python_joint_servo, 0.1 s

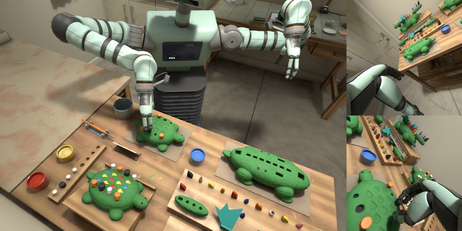R joints 131 72 -103 123 93 -80 112, 549 -158 91, 1 0 -100, 100 -9 1, 26, tips 13 20 104, 21 59 105, 6 59 105. L joints 28 88 41 128 140 -131 90, 410 359 207, 0 0 -100, -100 0 0, 81, tips 13 10 103, 18 -89 104, 3 -90 105. Torso joints 113. Base. Camera 1004 -112 632, -67 6 -74, 7 100 2
right.servo_j([2.284, 1.259, -1.796, 2.144, 1.625, -1.395, 1.960])
right.gripper.move(0.026)
right.move_thumb(0.013, 0.020, 0.104)
right.move_index(0.021, 0.059, 0.105)
right.move_middle(0.006, 0.059, 0.105)
left.servo_j([0.480, 1.532, 0.714, 2.234, 2.436, -2.292, 1.574])
left.gripper.move(0.081)
left.move_thumb(0.013, 0.010, 0.103)
left.move_index(0.018, -0.089, 0.104)
left.move_middle(0.003, -0.090, 0.105)
torso.move(0.113)
base.move(0.000, 0.000, 0.000)

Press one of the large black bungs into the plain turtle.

right.servo_j([2.245, 1.256, -1.803, 2.141, 1.585, -1.370, 1.959])
right.move_index(0.020, 0.058, 0.105)
right.move_middle(0.006, 0.059, 0.106)
left.servo_j([0.487, 1.535, 0.700, 2.231, 2.429, -2.285, 1.570])
